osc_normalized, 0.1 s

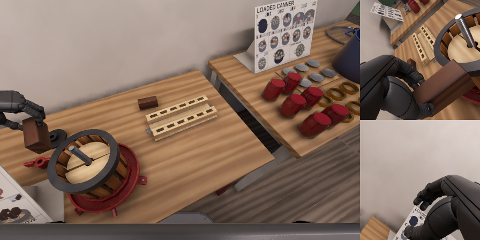R 444 -405 421, 56 26 -78, 71 33 62, 33, tips 12 16 104, 20 62 105, 5 62 105, -8 33 55, -18 33 50. L 352 387 248, 1 0 -100, -52 86 0, 25, tips 13 -20 105, 20 -57 105, 5 -57 105, -8 -35 47, -18 -35 42. Base. Head 0 54. Camera 124 0 584, 58 0 -81, 0 -100 0

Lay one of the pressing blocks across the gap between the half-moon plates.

[0.000, 0.000, 0.000, 0.000, 0.000, 0.000, 0.16, 0.000, 0.000, 0.000, 0.000, 0.000, 0.000, 0.000, 0.000, 0.000, 0.000, 0.000, 0.000, 0.000, 0.000, 0.000, -0.080, -0.121, 0.009, 0.001, 0.002, -0.029, 0.75, 0.000, 0.000, 0.000, 0.000, 0.000, 0.000, 0.000, 0.000, 0.000, 0.000, 0.000, 0.000, 0.000, 0.000, 0.000, 0.000, 0.000, 0.000, 0.000, 0.000]
